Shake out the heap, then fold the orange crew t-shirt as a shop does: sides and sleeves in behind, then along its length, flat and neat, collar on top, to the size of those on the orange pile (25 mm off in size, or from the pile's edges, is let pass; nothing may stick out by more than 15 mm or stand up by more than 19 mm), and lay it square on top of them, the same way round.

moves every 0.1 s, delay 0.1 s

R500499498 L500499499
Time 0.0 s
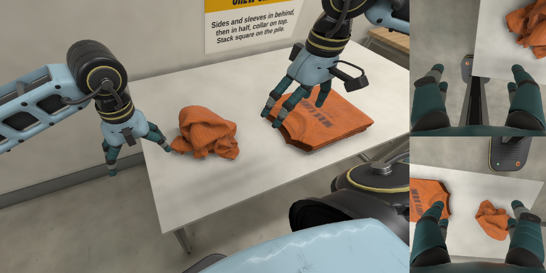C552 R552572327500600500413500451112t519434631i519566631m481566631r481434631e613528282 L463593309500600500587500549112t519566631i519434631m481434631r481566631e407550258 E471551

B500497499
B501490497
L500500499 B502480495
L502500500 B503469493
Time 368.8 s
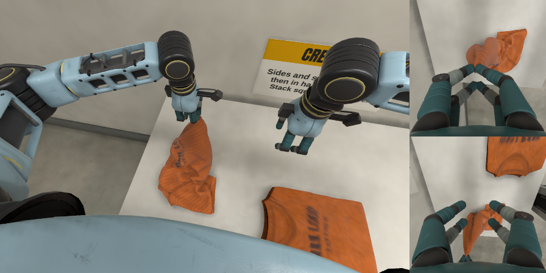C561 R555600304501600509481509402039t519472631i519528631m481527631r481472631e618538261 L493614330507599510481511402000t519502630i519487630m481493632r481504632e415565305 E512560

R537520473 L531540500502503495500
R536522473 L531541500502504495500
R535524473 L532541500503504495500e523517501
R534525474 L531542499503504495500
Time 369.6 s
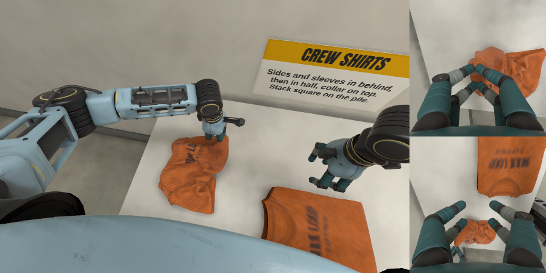C561 R578616288501600509481509402039t519472631i519528631m481528631r481472631e629547231 L514641331518598513475517405000t519502630i519487630m481493632r481504632e430578306 E512560

R526524477 L529542497503504495500
R525524478 L529542496503504494500
R523525478 L528542496504504494500
R522525479 L528543496504503494500e527517490
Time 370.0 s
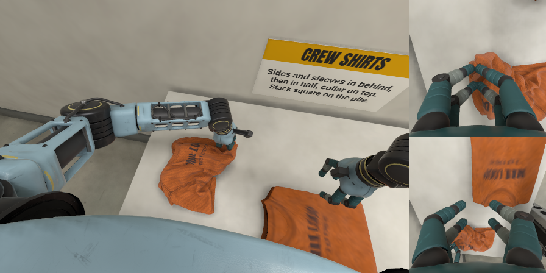C561 R587624281501600509481509402039t519472631i519528631m481528631r481472631e629549217 L525655331523596514472521406000t519502630i519487630m481493632r481504632e438585304 E512560

R521525479 L528543497504503494500e529516488
R519525480 L527542496504503494500e530515487
R516521483 L523535497504503494500
R512517487 L518528497503503495500
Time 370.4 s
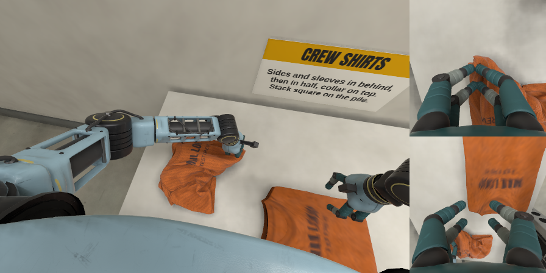C561 R595633275502600509481509402039t519472631i519528631m481528631r481472631e628550208 L534669330529594517470526408000t519502630i519487630m481493632r481504632e448590300 E512560

R506509491 L510516498
hold
L500502499
R499500499
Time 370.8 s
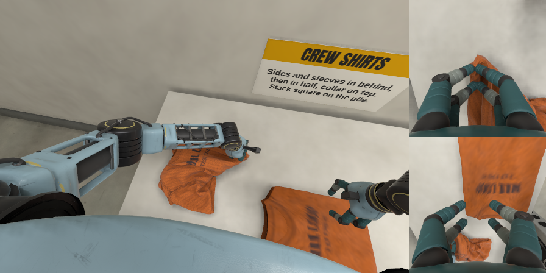C561 R597636272502600509481509402039t519472631i519528631m481528631r481472631e627550205 L538675330533593518469528409000t519502630i519487630m481493632r481504632e453593297 E512560

hold
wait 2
L499499500
R497499500
L498500501
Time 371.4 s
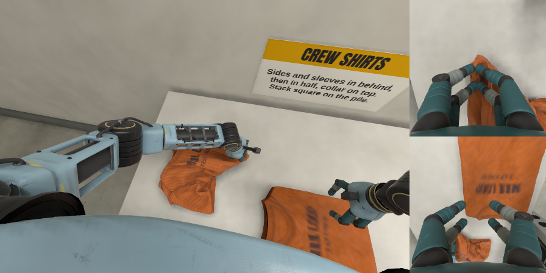C561 R597637272502600509481509402039t519472631i519528631m481528631r481472631e627550205 L538675330533593518469529409000t519502630i519487630m481493632r481504632e453593297 E512560

L498500500
hold
hold
L500500499t500491495i500516493m500519489r500481489
L501500499t500505499i500504498m500504496r500498496
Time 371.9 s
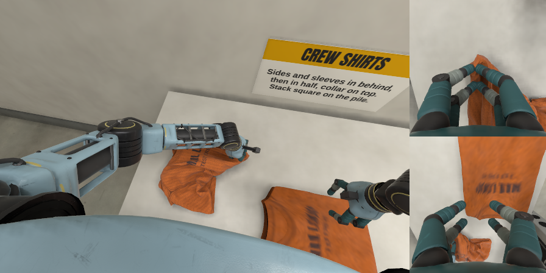C561 R597637272502600509481509402039t519472631i519528631m481528631r481472631e627550205 L538675330533593518469529409000t519502630i519487630m481493632r481504632e453593297 E512560

L502500499t500520501i500490500m500485499r500517499
L502501499t500525501i500484501m500479499r500524499
L502501499t500521501i500483501
L502501499t500510500i500490501
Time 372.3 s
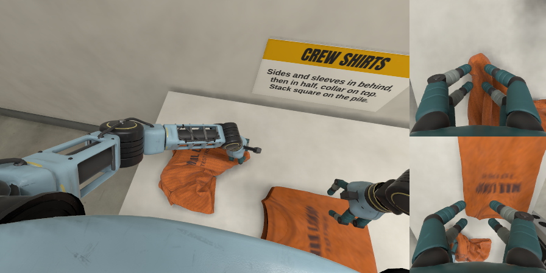C561 R597637272502600509481509402039t519472631i519528631m481528631r481472631e627550205 L539676330533593518469529409028t519523631i519478631m481480631r481520631e454593297 E512560

Li500496500
hold
hold
hold
L498490500
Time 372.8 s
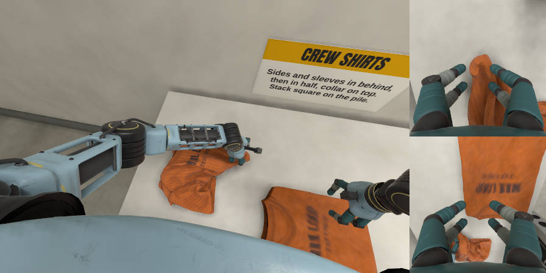C561 R597637272502600509481509402039t519472631i519528631m481528631r481472631e627550205 L540676330533593518469529409040t519528631i519472631m481472631r481528631e455593297 E512560

L497479500500501501500
L492466502500503504500
L485458504500506507500
L472456506500509511500
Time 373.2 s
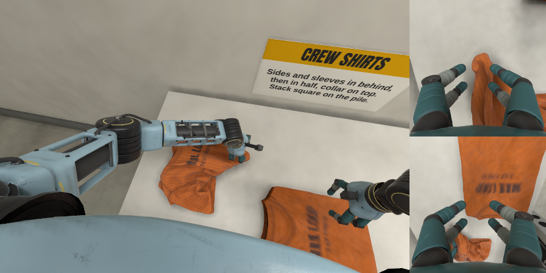C561 R597637272502600509481509402039t519472631i519528631m481528631r481472631e627550205 L538669330531593518467528410040t519529631i519472631m481472631r481528631e453592299 E512560

L461458508499511513500e474473521
L452465509499511513500
L449473509499512512500
L448481509500512510500
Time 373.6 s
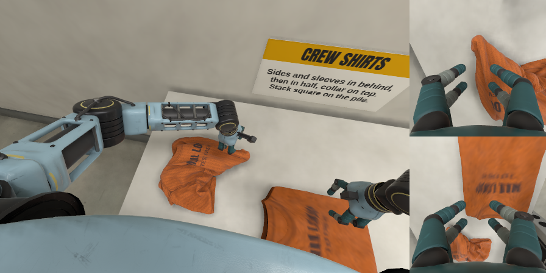C561 R597637272502600509481509402039t519472631i519528631m481528631r481472631e627550205 L526656333521597515453523415040t519529631i519472631m481472631r481528631e444584305 E512560

L449486510501513508500
L449489510501513507500
L448491510501513506500
L447492510501513505500
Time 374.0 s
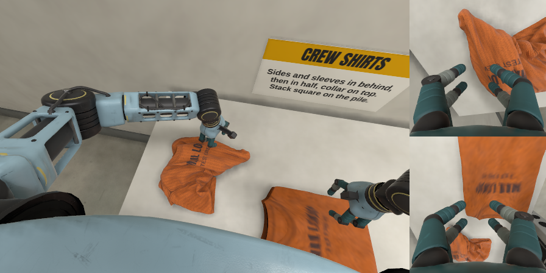C561 R597636272502600509481509402039t519472631i519528631m481528631r481472631e627550205 L510651336514598513439519423040t519529631i519472631m481472631r481528631e432579306 E512560

L445492510501513505500e462483495
L444493510501513505500e464482494
L444493510501513505500
L443494511501513505500
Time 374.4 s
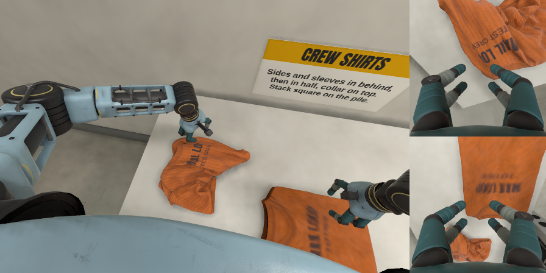C561 R597637272502600509481509402039t519472631i519528631m481528631r481472631e627550205 L492649340511599513428517433040t519529631i519472631m481472631r481528631e419574305 E512560

L442495511501513506500
L440496511501513506500
L439497511501513505500
L438497512501513505500
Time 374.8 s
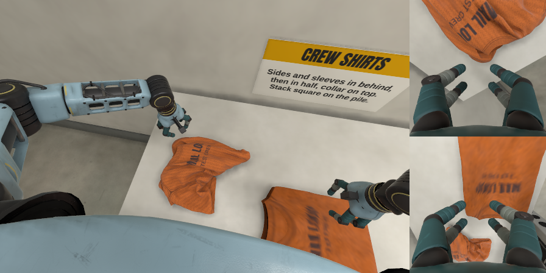C561 R597637272502600509481509402039t519472631i519528631m481528631r481472631e627550205 L473647343507599513417513445040t519529631i519472631m481472631r481528631e408569300 E512560

L439497512501513505500
L446498510501511505500
L457499507501508504500
L473500504501505502500
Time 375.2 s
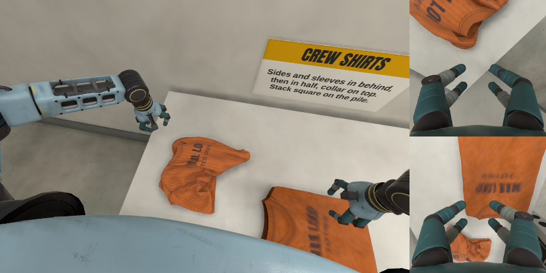C561 R597636272502600509481509402039t519472631i519528631m481528631r481472631e627550205 L454647347504599514410509458040t519529631i519472631m481472631r481528631e398565294 E512560

hold
hold
hold
L500499499
hold
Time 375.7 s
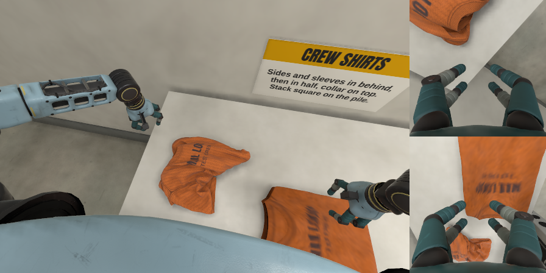C561 R597637272502600509481509402039t519472631i519528631m481528631r481472631e627550205 L449647348503599514408509461040t519529631i519472631m481472631r481528631e396563291 E512560

hold
L500500499
R500504499e500507499 L500504499e502502503
R500511499e500514499 L500511499e501509503
R500520499e500523499 L500520499e501519502
R499529499e500528501 L499528499e501527501
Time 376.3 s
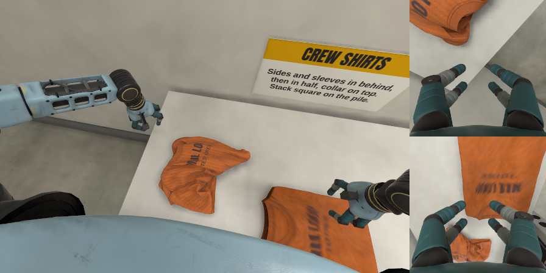C561 R597637272502600509481509402039t519472631i519528631m481528631r481472631e627550205 L449647348503599514408509461040t519529631i519472631m481472631r481528631e396563292 E512560

R499533499e501529504 L499533499e502530501
R500533499e501528504 L499533499e502530501
R500529499e501527502 L499529499e502529501
R499527499e500526501 L500527499e501527501
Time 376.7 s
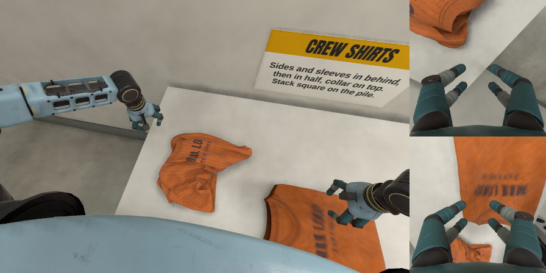C561 R597638272502600509481509402039t519472631i519528631m481528631r481472631e627550206 L449648348503599514409508461040t519529631i519472631m481472631r481528631e396563292 E512560

R499525499e500526501 L500525499e501526501
R499525499e500525501 L500525499e501526501
R500523499e500525500 L500523499e500525500
R500517499e499525497 L500517499e499523500
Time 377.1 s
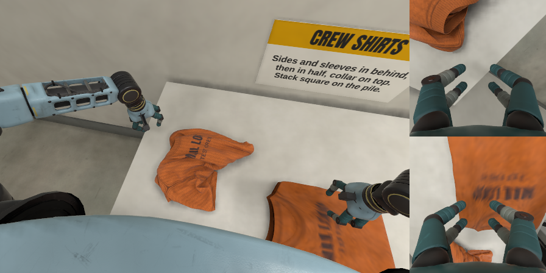C561 R597638272502600509481509402039t519472631i519528631m481528631r481472631e627550206 L449649348503599514409508461040t519529631i519472631m481472631r481528631e396563292 E512560

hold
L499503499
hold
hold
